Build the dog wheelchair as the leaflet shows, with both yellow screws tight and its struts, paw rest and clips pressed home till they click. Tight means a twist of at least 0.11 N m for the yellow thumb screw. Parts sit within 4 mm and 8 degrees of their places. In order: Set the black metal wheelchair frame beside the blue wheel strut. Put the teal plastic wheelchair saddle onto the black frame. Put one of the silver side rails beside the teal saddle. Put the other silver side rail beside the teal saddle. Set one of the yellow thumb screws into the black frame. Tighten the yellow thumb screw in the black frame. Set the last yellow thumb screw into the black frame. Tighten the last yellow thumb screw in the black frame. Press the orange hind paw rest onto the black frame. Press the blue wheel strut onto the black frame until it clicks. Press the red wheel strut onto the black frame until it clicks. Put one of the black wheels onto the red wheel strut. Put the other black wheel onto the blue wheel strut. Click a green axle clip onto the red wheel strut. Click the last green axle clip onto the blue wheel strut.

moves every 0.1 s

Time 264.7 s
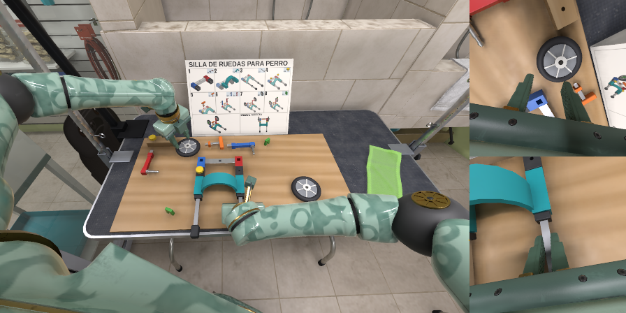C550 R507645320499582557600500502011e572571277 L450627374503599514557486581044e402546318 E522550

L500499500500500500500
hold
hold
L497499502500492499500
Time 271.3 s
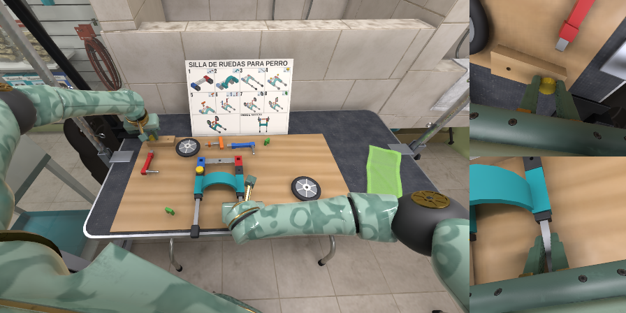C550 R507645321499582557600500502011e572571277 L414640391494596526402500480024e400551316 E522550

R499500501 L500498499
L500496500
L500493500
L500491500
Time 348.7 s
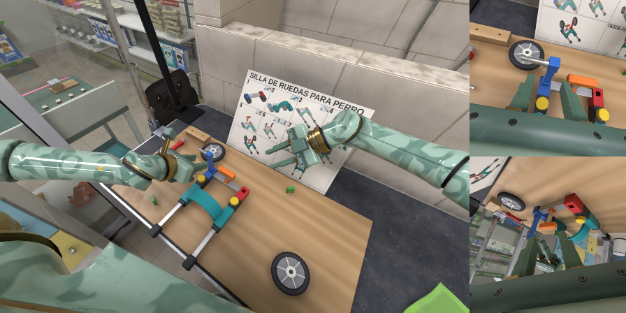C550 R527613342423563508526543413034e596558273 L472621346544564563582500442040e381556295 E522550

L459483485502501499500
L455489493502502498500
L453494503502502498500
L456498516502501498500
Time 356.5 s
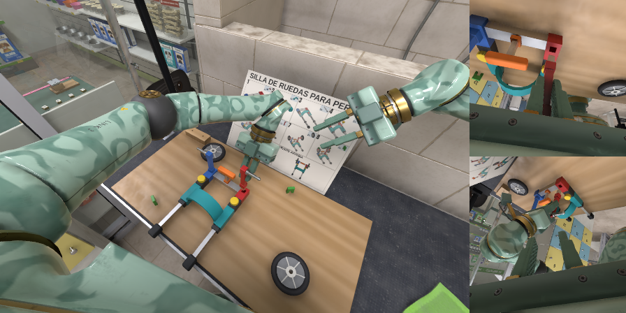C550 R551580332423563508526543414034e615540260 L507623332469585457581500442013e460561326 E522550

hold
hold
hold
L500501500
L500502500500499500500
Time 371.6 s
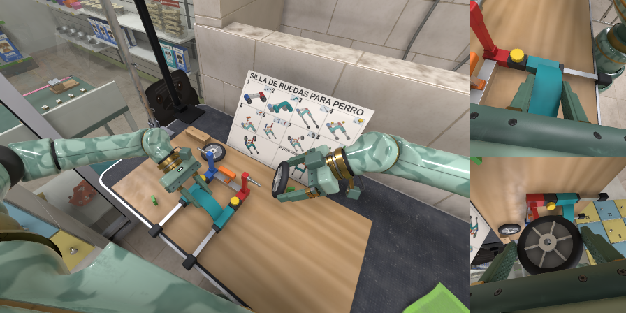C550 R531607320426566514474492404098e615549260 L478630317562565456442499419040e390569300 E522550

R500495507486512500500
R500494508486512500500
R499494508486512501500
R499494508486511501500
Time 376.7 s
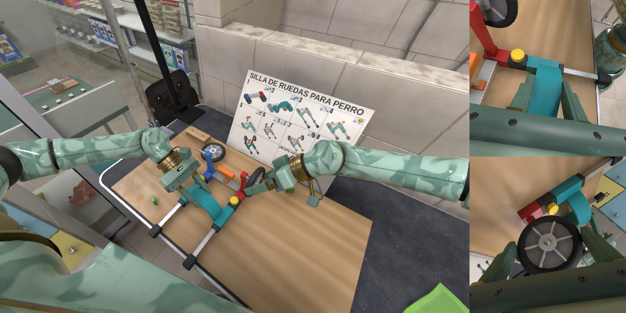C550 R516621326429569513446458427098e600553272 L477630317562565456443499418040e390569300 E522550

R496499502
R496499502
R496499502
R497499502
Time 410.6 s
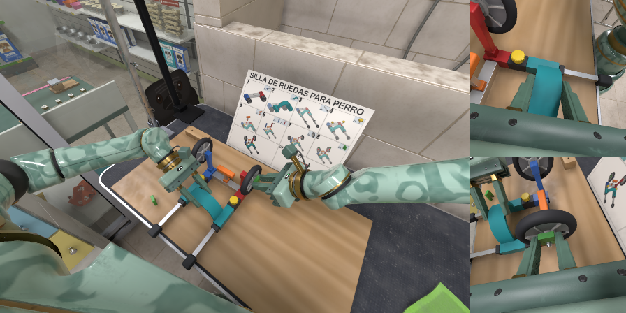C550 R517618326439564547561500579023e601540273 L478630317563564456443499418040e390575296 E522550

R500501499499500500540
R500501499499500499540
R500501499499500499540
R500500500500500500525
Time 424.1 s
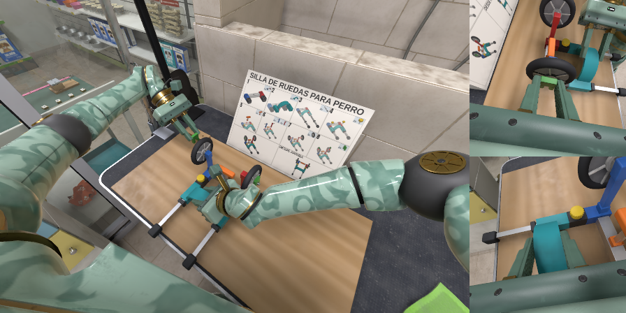C550 R476630321438564546559500581039e568555284 L467611363561565454440500420023e415568319 E522550

hold
hold
L501500498
L501501497501499501500
L501501496502498502500
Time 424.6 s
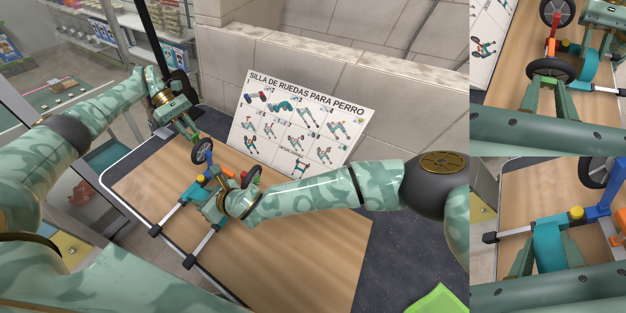C550 R476630321438564546559500581039e568555284 L467611363561565455440500420023e414569318 E522550

L501501495502498502500
L502501495502499502500
L502501495501499502500
L502501496502499502500
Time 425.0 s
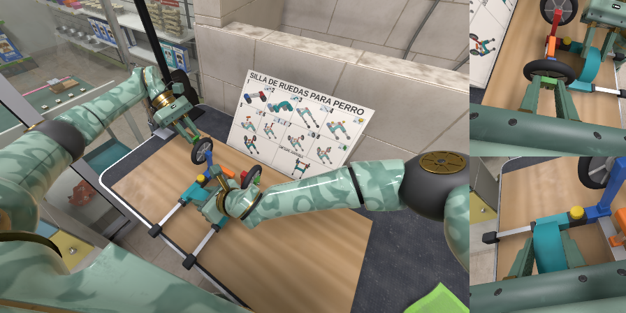C550 R476630321438564546559500581039e568555284 L468612361559568458442500419023e411570316 E522550

L502502496502499502500
L501503497501499502500
L501503498
L500504499
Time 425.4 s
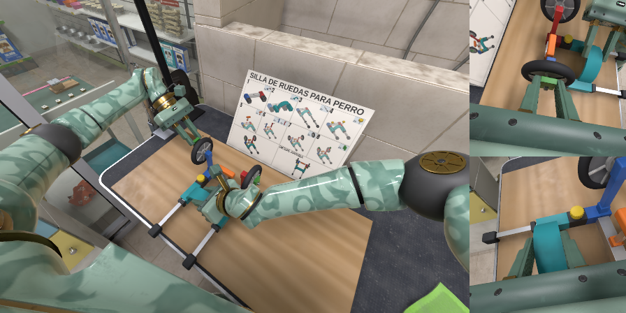C550 R476630321438564546559500581039e568555284 L468613360558571460443500418023e410571315 E522550

L500504499
L500505499
L500505499
L500505500
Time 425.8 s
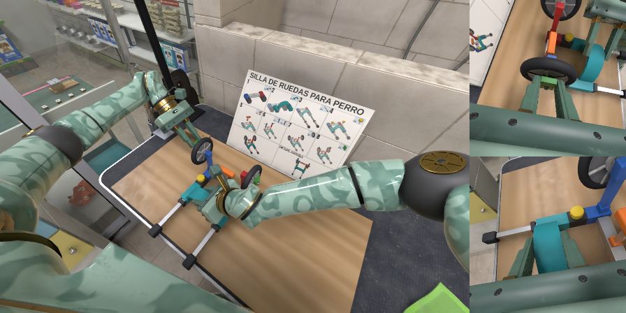C550 R476630321438564546559500581039e568555284 L468615360558571460443500418023e410572315 E522550

L500504500
L500504500
L500505500
L500500500
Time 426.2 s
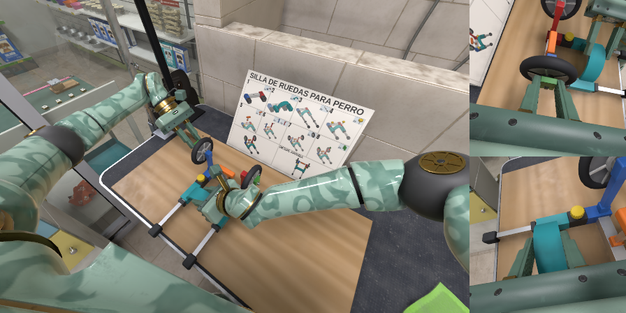C550 R476630322438564546559500581039e568555284 L468616360559570459443500418023e410572315 E522550

hold
hold
L500500500500500500500
hold
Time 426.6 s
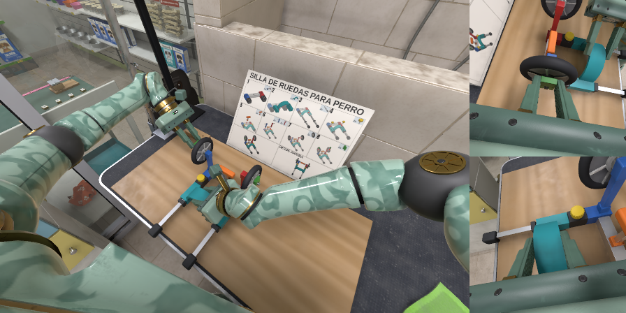C550 R476630321438564546559500581039e568555284 L468616360558570459443500418023e410572315 E522550

hold
L501500499
hold
L501500499
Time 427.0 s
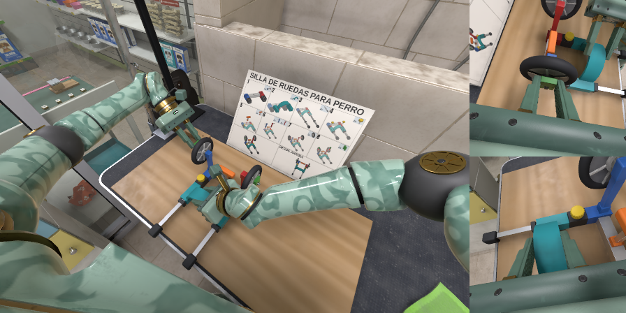C550 R476630321438564546559500581039e568555284 L468616360558571459443500418023e410572315 E522550

L502500498
hold
L502500498
hold
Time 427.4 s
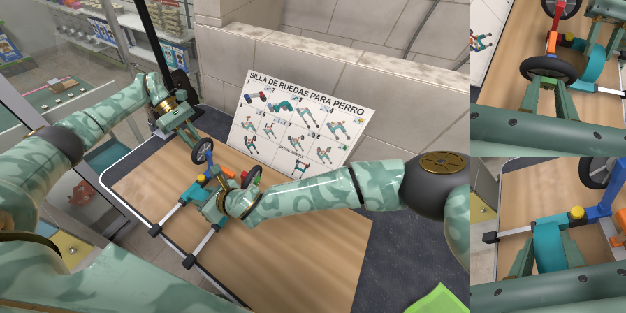C550 R476630321438564546559500581039e568555284 L469616359558571459443500418023e410572314 E522550

hold
hold
L501500500499500499500
L500501500499500498500
L499502500498500497500
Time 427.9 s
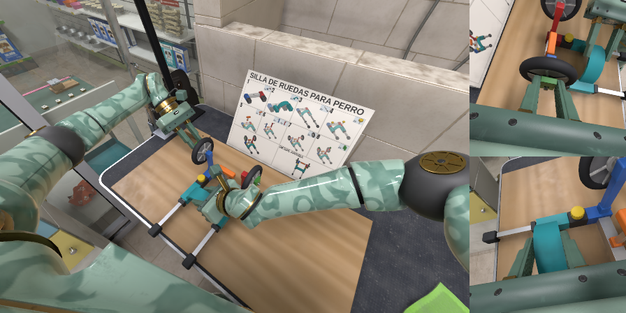C550 R476630321438564546559500581039e568555284 L469616359559570459443500418023e411572315 E522550

L499503501497500495500
L499505501497500495500
L499507500498500498500
L500510500
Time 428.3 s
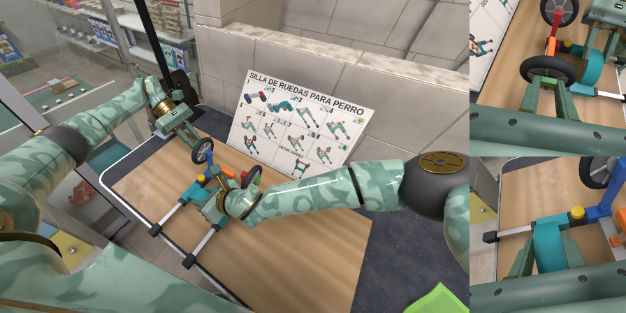C550 R476630321438564546559500581039e568555284 L468616360564563456443500418023e412573316 E522550

L500512499
L500514499
L500500501500500500500
L500501500501500502500
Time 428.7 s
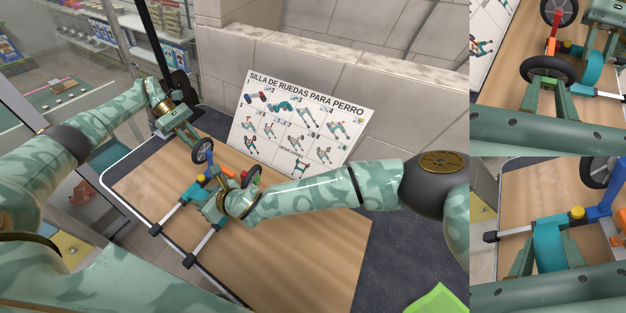C550 R476630322438564546559499581039e568555284 L468616360565562455443500418023e413573316 E522550

hold
L500501499
L500501499500500500500
hold
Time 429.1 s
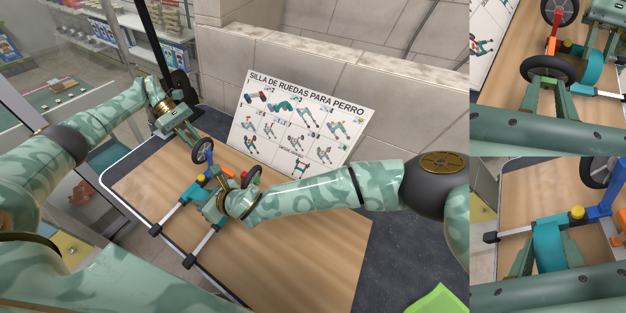C550 R476630321438564546559500581039e568555284 L468616360564563456443500418023e412572315 E522550

hold
L500503498500500501500
L500504498500500502500
L500507498
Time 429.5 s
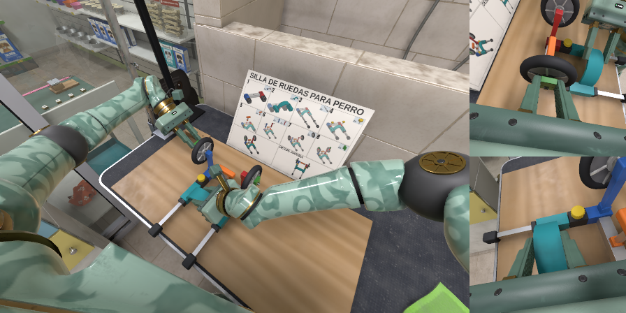C550 R476630321438564546559500581039e568555284 L468616360564563456443500418023e412572315 E522550

L500509498
L500511498
L500514498501501502500
L500516498
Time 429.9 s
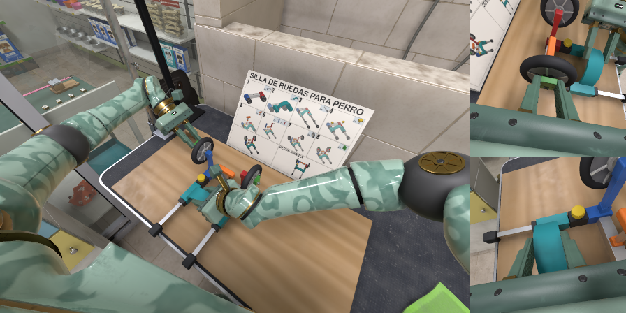C550 R476630322438564546559499581039e568555284 L468616361564563456443501418023e413572316 E522550

L500518497501500503500
L500521497
L500501501500500500500
hold
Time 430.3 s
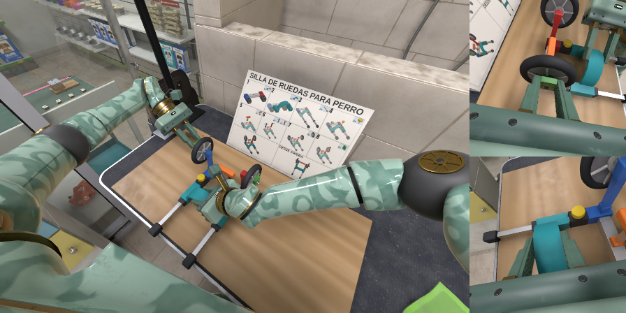C550 R476630321438564546559499581039e568555284 L468616361565562456443501418023e412572316 E522550

hold
R500500500
hold
hold
L500498500
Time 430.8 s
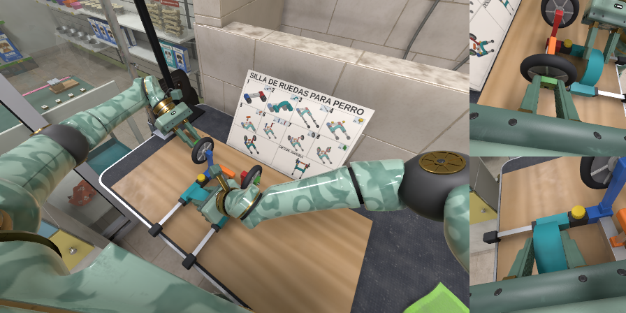C550 R476630321438564546559500581039e568555284 L468616360565562456443501418023e412572316 E522550

L500496500
L500493500
L500491500
L498490501500500501500
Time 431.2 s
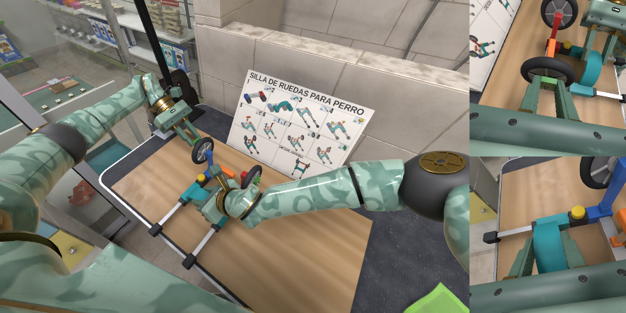C550 R476630321438564546559500581039e568555284 L468613360565563456443501418023e411571316 E522550

L496489502
L494490503500500502500
L493491503501500502500
L496494502
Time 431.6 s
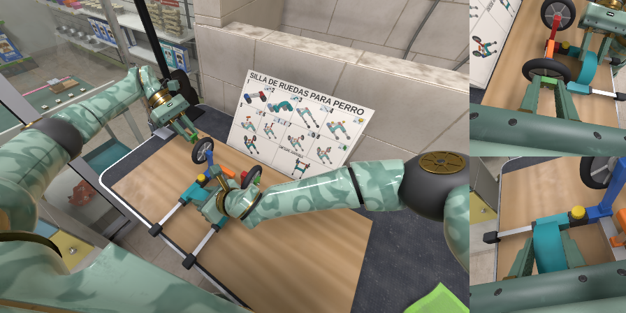C550 R476630321438564546559500581039e568555284 L466609362563564457443500418023e410569316 E522550

hold
L500500499
hold
hold
L501501499500501501500
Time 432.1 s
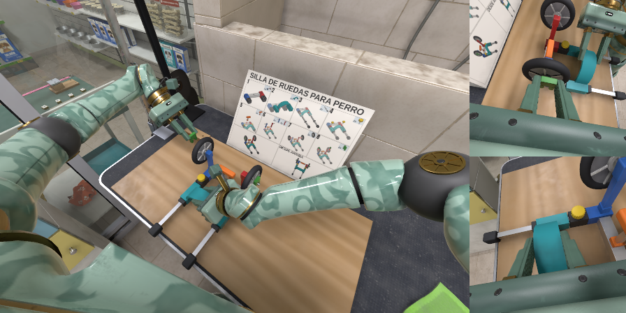C550 R476630321438564546559500581039e568555284 L465609362563565457443500418023e410568316 E522550

L502502498501501502500
L504503498501500502500
L504503498501500502500
L504503498501500502500
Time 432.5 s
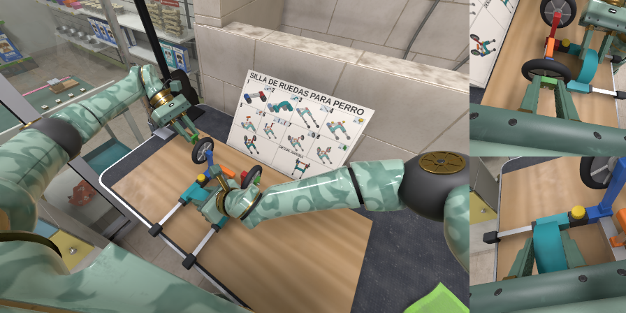C550 R476630321438564546559500581039e568555284 L467610361560567457443499418023e410569316 E522550

L504503497502500502500
L504503497502500502500
L503503498501501502500
L503504498501501502500
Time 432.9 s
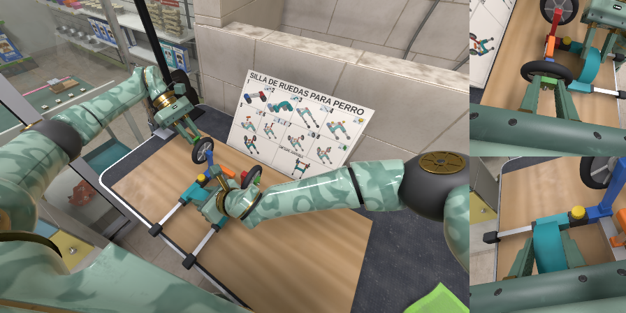C550 R476630321438564546559500581039e568555284 L468612360558570458442499419023e410569316 E522550

L503504498501500502500
L502504499
L500505499
L500506499
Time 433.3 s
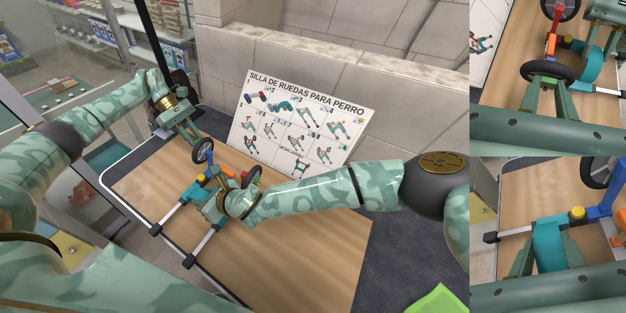C550 R476630321438564546559500581039e568555284 L469614360557571459442499418023e410570316 E522550

L500505500
L500505500
L500505500
L500505499
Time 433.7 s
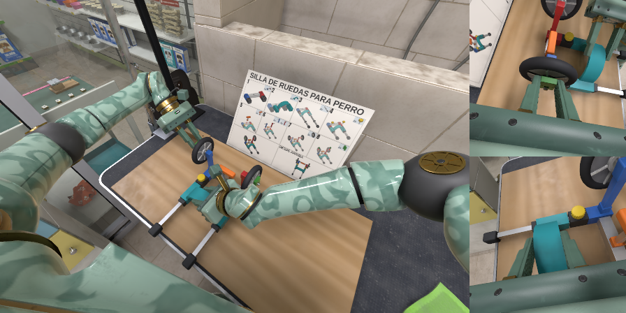C550 R476630321438564546559500581039e568555284 L469616360557571458442499418023e411571316 E522550

L500499500
hold
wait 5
L501500499
hold
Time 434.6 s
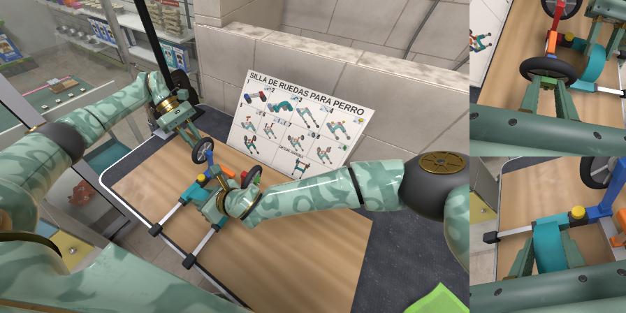C550 R476630321438564546559500581039e568555284 L469616360557571459442499418023e411571316 E522550

L502500498
hold
L501500499
L501499499
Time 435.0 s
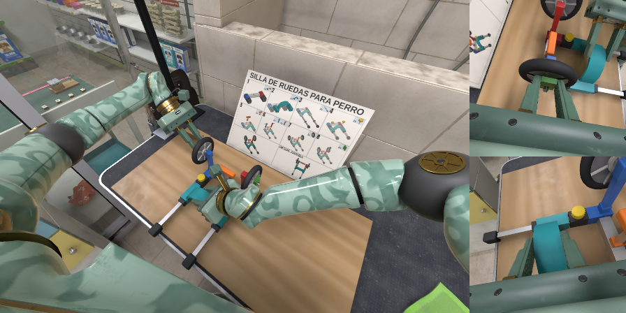C550 R476630321438564546559500581039e568555284 L470616359557571459442499418023e411571315 E522550

hold
L501500499
hold
hold
hold
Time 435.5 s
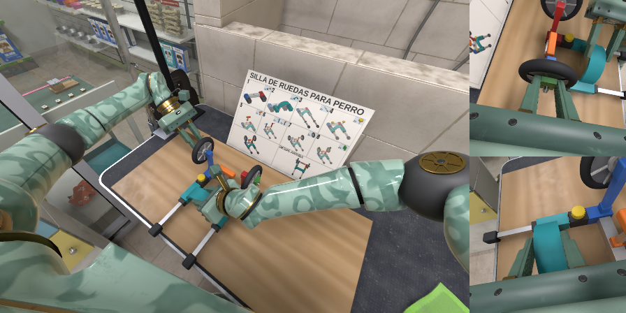C550 R476630321438564546559500581039e568555284 L470616359557571459442499418023e411571315 E522550

L500499500498500498500
L500499500497500495500
L500500500497500495500
L499501500497500496500
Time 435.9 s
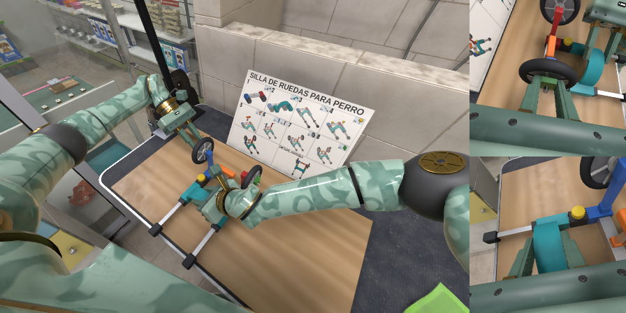C550 R476630321438564546559500581039e568555284 L470616359561567456442499418023e412572316 E522550

L499503500498500497500
L500504499
L500505499
L500505500
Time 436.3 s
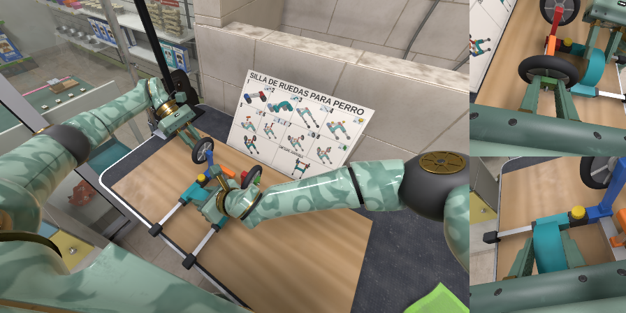C550 R476630321438564546559500581039e568555284 L470618359563564455442499418023e413572316 E522550

L500505500
L500507500
L500509499
L501511499
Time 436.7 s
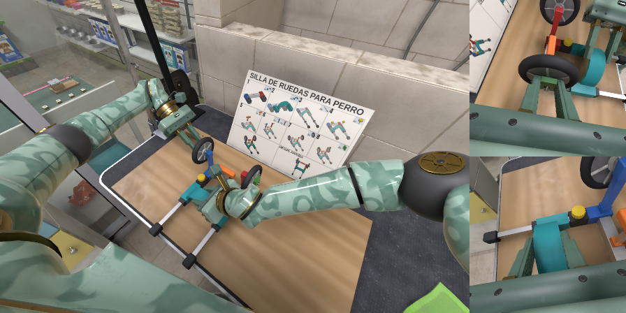C550 R476630322438564546559499581039e568555284 L470618360563563455442500418023e414573317 E522550

L501512499
L500500501500500500500
R500500501 L501500500500500501500
hold
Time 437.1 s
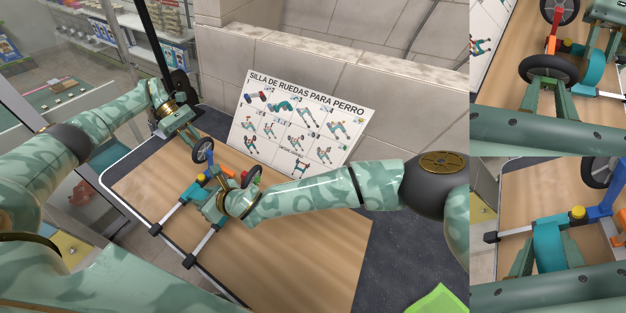C550 R476630321438564546559500581039e568555284 L470618360562563455442499419023e414572316 E522550

L500501499
hold
hold
L500500500
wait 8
R500500500500500500517 L500500500500500500515
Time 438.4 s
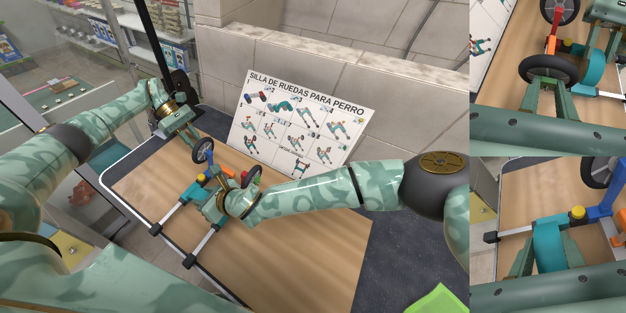C550 R476630322438564546559500581039e568555284 L470618360563563455442499419023e414572316 E522550

hold
hold
hold
R501498499 L499498499
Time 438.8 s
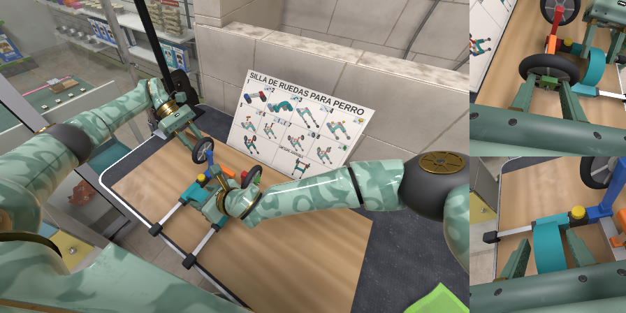C550 R476630322438564546559500581056e568555284 L470618360563563455442499419038e414572316 E522550

R502495498 L497496501
R503489496 L494492503501500501500
R506481495 L490486506
R508476492 L488479509
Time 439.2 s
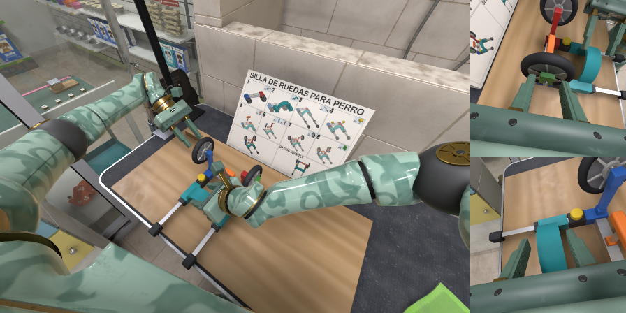C550 R478624320438564546559500581056e571551284 L466613362562564455442499418038e412570317 E522550

R507474489 L488473509
R505474484 L491469507
R500476477 L495466504
R497480475 L498466501
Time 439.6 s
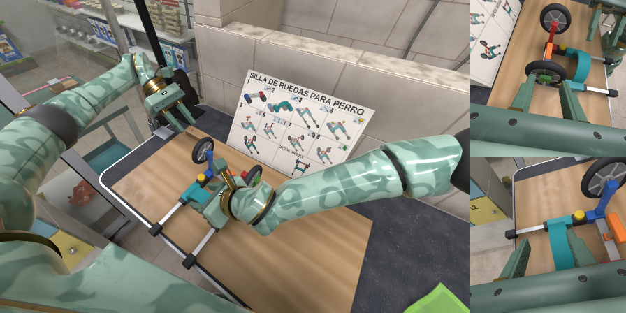C550 R479614313438564546559500581056e575542284 L463602364562564455442499418038e411563319 E522550

R496486479 L499473500
R497491486 L500483499
R498496493 L500492500
hold
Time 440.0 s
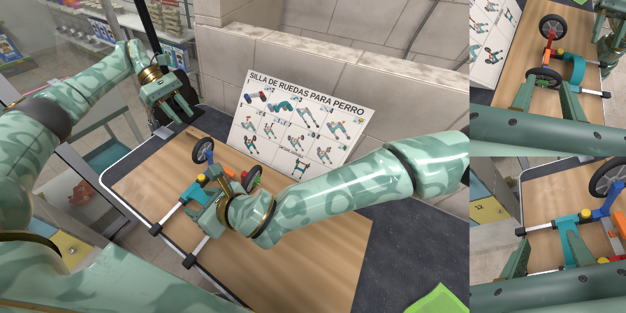C550 R478610307438564546559500581056e575540284 L463594365562564455442499418038e409560319 E522550

R500500499
hold
hold
hold
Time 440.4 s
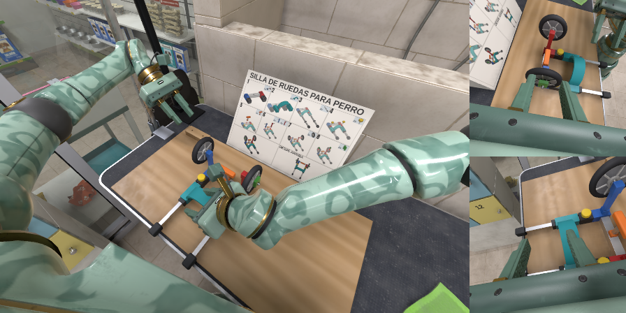C550 R478610307438564546559500581056e575540284 L463594365562564455442499418038e409560319 E522550

hold
hold
hold
